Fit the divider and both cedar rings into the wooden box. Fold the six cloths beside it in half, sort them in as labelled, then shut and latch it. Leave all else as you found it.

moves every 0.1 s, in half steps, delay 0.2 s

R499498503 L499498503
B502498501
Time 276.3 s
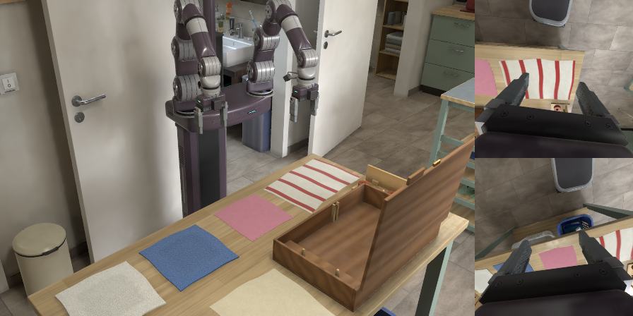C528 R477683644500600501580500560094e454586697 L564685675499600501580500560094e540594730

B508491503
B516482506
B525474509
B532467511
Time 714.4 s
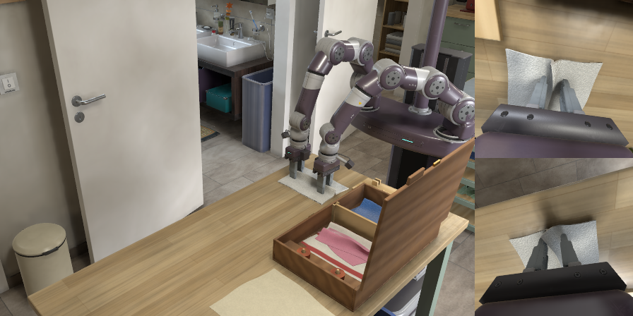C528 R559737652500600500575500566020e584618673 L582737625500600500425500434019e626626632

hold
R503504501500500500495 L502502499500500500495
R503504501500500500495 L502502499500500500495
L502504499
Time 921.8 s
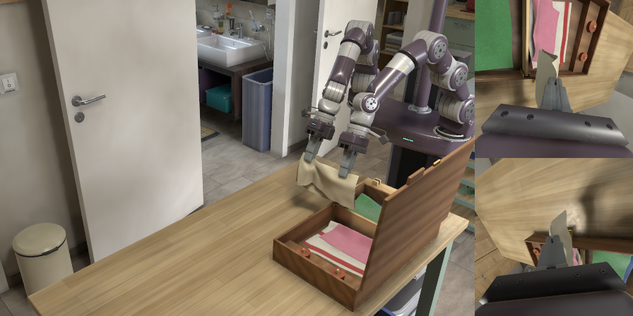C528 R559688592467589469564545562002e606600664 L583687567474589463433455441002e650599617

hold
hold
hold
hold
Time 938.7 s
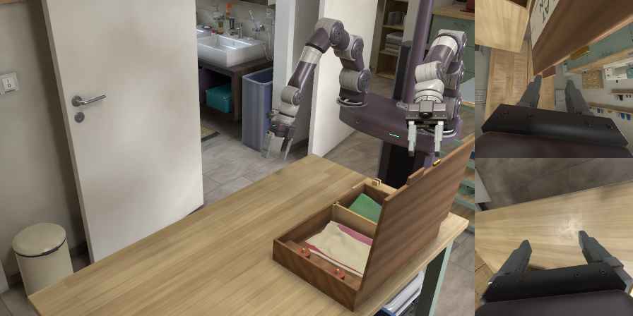C528 R533707633474593473567538564093e583602682 L613636501478559423590483461047e660597606

L495518480497500499497
L495514482
L495514482
L496510484
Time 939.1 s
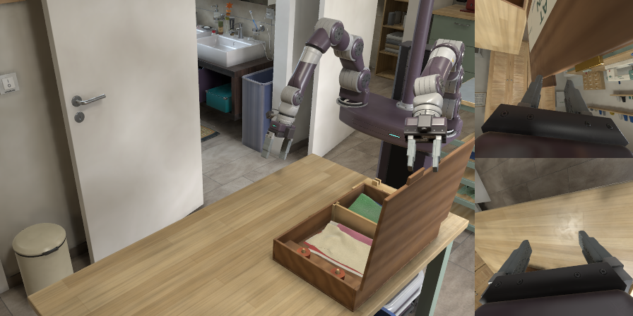C528 R534707633474593473567538564093e583602682 L611642496478559422590482461044e658602601

L497506490
L499504494
L500504496
hold
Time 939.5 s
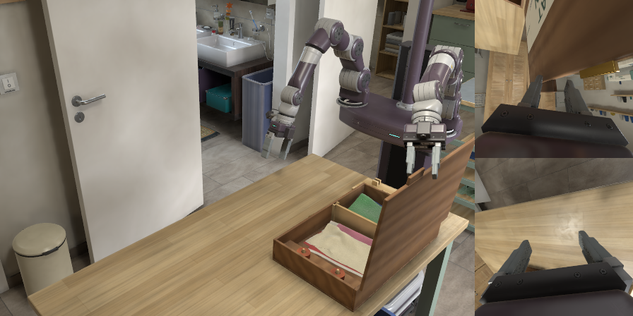C528 R533707633474593473567538564093e583602682 L610644493478559422590482461044e657605599

R501498502
L501498502
hold
L499498503500500500492
hold
L500498504500500500486
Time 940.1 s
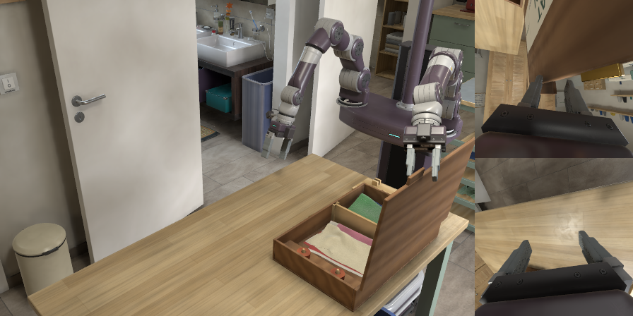C528 R534707633474593473567538564093e583602682 L610645492478559422590482461044e657606598

L501496506500502500500
L501496506501502497500
L499496507500502496500
L496496511500502496500
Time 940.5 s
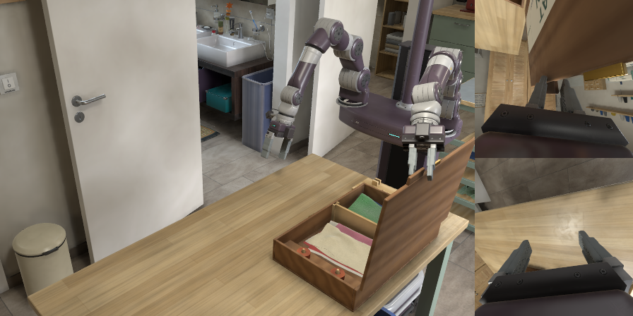C528 R533707633474593473567538564093e583602682 L610644493477559423590482460029e657606598

L492496515499502494500
L489496519500504491500
L486496521500506491500
L483494524500506491500
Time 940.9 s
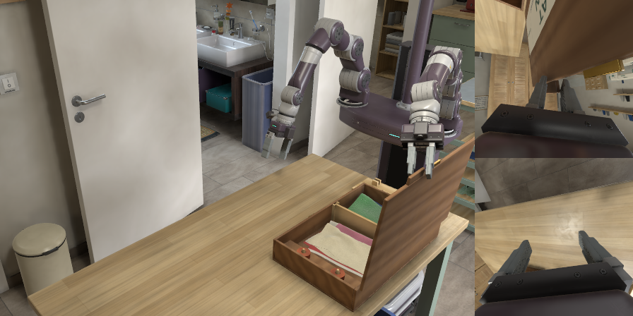C528 R534707633474593473567538564093e583602682 L609644495479560423588478458029e656605599

L480496526502506490500
L477498530501506488500
L473500531501508488500
L472500534501508488500
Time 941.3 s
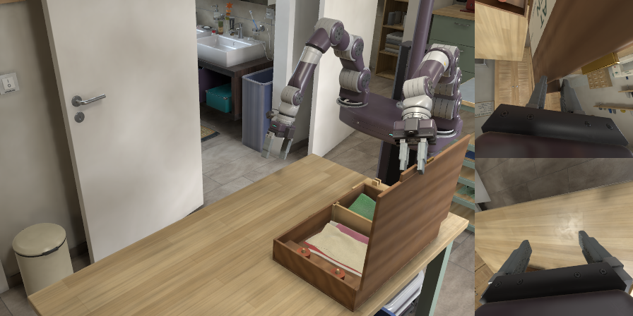C528 R534707633474593473567538564093e583602682 L605644499480562424584472454029e654604602

L471502535500508487500
L468502539500508487500
L466504540501508488500
L466506540501510488500
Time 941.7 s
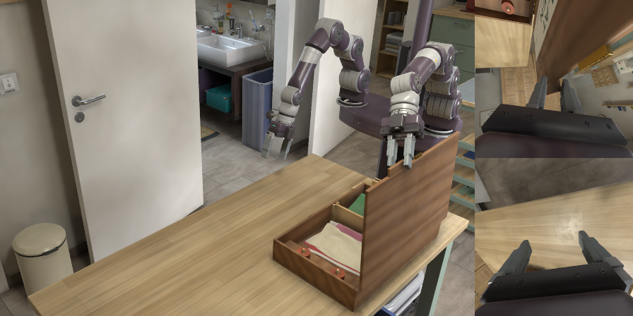C528 R534707633474593473567538564093e583602682 L598644506481564425578464449029e651603605

L464510540498510487500
L466512540498508487500
L466514540501508488500
L469514536502508490500
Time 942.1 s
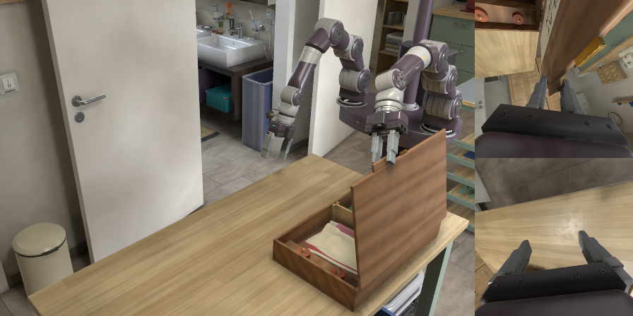C528 R533707633474593473567538564093e583602682 L591646514482565426571457445029e647603608

L476512528501506493500
L485508519500504496500
L492504511
hold
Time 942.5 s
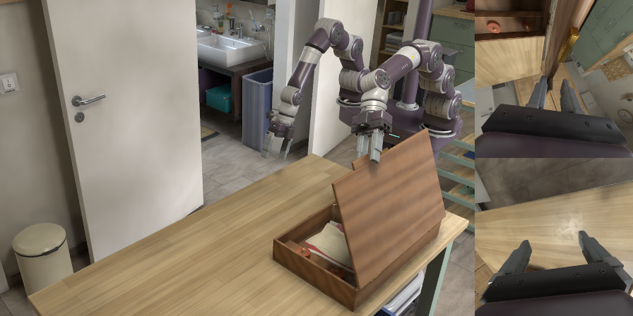C528 R533707633474593473567538564093e583602682 L585649520483567427566453441029e644604610

hold
hold
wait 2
L506496499
hold
